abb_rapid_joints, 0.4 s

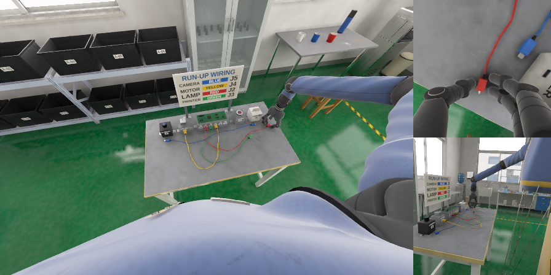R joints 78 57 -110 82 -60 -3 81, 735 -554 23, -1 0 -100, 82 57 -1, 26, tips 0 -25 177, 15 23 178, -15 24 178. Torso joints 882. Camera 126 -16 883, 53 -4 -85, -9 -100 -1
MoveAbsJ [78.0,57.1,-109.9,82.4,-59.7,-2.6,80.8], vmax, fine, tool0;
g_MoveTo 25.7;
Set_thumb [0.0,-24.7,176.9];
Set_index [15.2,23.3,178.0];
Set_middle [-15.2,23.7,178.1];
Set_torso [881.9];

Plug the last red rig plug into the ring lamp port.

MoveAbsJ [77.5,56.8,-110.0,81.6,-59.3,-2.6,80.5], vmax, fine, tool0;
g_MoveTo 19.1;
Set_thumb [0.0,-19.6,176.7];
Set_index [15.2,18.2,177.9];
Set_middle [-15.2,19.4,177.8];
